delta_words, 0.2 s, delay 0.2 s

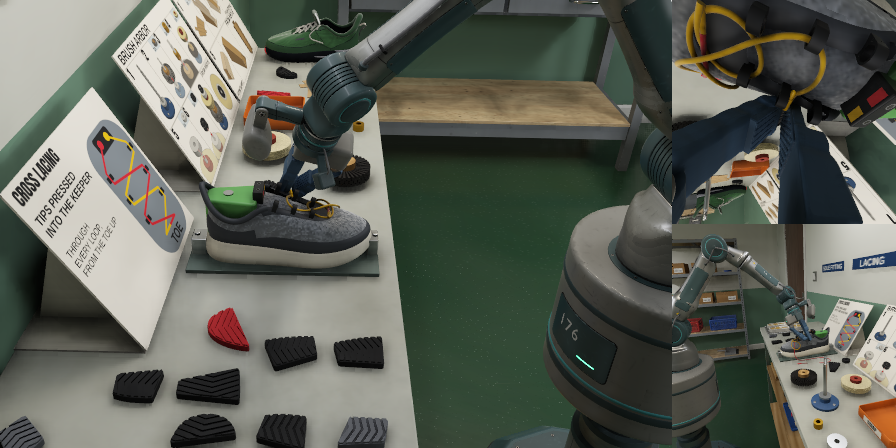R -65 551 966, -32 85 41, -95 -31 -11, 4. Base. Camera 1502, 1 54 84, 100 -2 0

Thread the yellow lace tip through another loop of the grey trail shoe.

R left 3 up 27 away 11 tipnear 1 open 1 B500500500
